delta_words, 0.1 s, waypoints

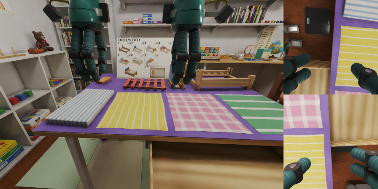R 88 75 278, 0 100 1, -6 1 -100, 56, tips 0 -37 145, 12 36 147, -12 36 147. L -109 72 285, 0 100 0, 4 0 100, 56, tips 0 37 146, 12 -36 147, -12 -36 147. Base. Head 3 26. Camera 1064, 0 43 90, 100 0 0

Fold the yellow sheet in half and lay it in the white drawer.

R left 1 down 2 away 1 tipaway 1t500500500i500500500m500500500 L left 2 down 1 away 2 tipaway 0t500500500i500500500m500500500 B516510502 E499500
